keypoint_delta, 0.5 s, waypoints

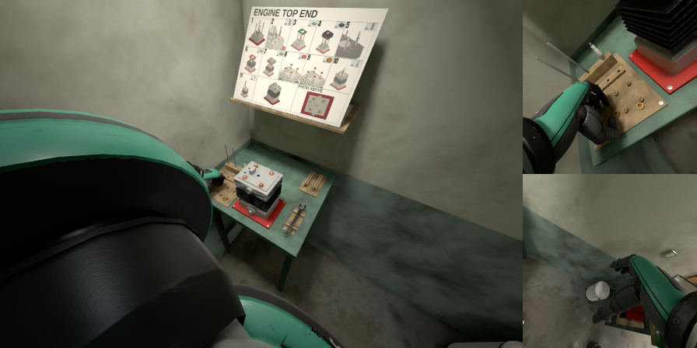R 576 147 -108, 0 100 0, 68 0 73, 96, tips 15 -12 123, 21 106 124, 4 106 125, -13 107 122, -28 104 102. L -211 619 516, 0 100 0, -62 0 -79, 13, tips 17 -26 106, 17 -65 108, 6 -43 75, -10 -40 66, -21 -39 59. Base. Head 43 45. Camera 640, 0 71 70, 100 1 0

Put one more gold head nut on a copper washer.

R500500500 L500509500503500503498500496t500498499i500499500m500500500r500500500l500500500
